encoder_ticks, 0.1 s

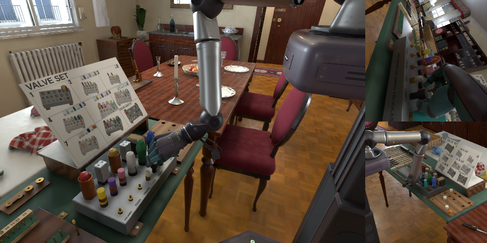R joints 19 98 10 98 -49 -63 -55, 470 89 101, 58 4 -81, 36 89 30, 18, tips 15 24 124, 15 70 125, 7 44 71, -10 40 65, -22 40 57. Torso joints 967. Base. Camera 183 541 558, 34 -81 -49, -92 -40 2
2266,3158,2160,3162,1487,1329,1419,18,15,24,124,15,70,125,7,44,71,-10,40,65,-22,40,57,967,0,0,2048

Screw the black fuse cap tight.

2266,3158,2161,3162,1488,1329,1419,16,15,26,124,15,67,125,7,43,74,-10,40,66,-22,39,59,967,0,0,2048
